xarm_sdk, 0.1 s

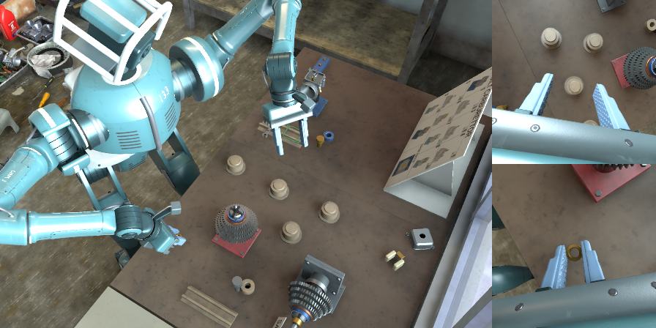R 372 -96 40, 2 50 -86, 100 -2 2, 21. L 425 236 206, 40 -11 -91, -27 -96 -1, 57. Base. Camera 973 -362 1172, -47 39 -79, 63 78 0
right.set_servo_cartesian([371.6, -96.4, 40.0, 179.0, -30.2, 89.6])
right.set_gripper_position(162)
left.set_servo_cartesian([425.2, 236.3, 206.4, -179.5, -24.5, -16.1])
left.set_gripper_position(442)
base.move(0.0, 0.0, 0.0)

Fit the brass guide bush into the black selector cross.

right.set_servo_cartesian([381.8, -78.1, 85.0, 179.0, -30.2, 83.1])
right.set_gripper_position(116)
left.set_servo_cartesian([425.2, 236.5, 206.4, -179.6, -24.6, -16.0])
base.move(0.0, -0.1, 0.0)
